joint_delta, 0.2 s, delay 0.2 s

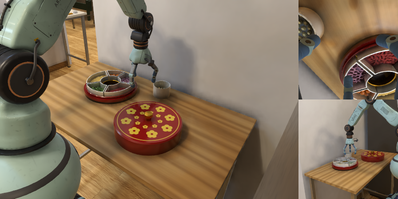R joints -3 30 103 0 38 -122, 480 24 91, 0 1 -100, -57 82 0, 98, tips 0 -57 146, 49 28 147, -50 29 147. Torso joints 260. Base. Camera -227 -514 556, 69 48 -54, 58 -81 3

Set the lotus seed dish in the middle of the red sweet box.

R564580332511589476501t500499500i500500499m500500500 B500500500
